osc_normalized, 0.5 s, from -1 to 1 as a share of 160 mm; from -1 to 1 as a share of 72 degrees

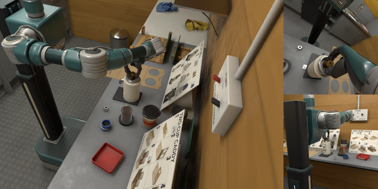R 488 78 191, 0 -2 -100, -97 26 0, 36, tips 15 21 124, 23 72 125, 6 72 125, -10 40 66, -21 39 60. Base. Camera 689 -745 912, -12 68 -72, 96 25 8

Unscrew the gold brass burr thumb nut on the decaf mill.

[-0.005, -0.004, 0.002, -0.001, -0.001, -0.716, 0.24, 0.000, 0.000, 0.000, 0.000, 0.000, 0.000, 0.000, 0.000, 0.000, 0.000, 0.000, 0.000, 0.000, 0.000, 0.000, 0.000, 0.000, 0.000]
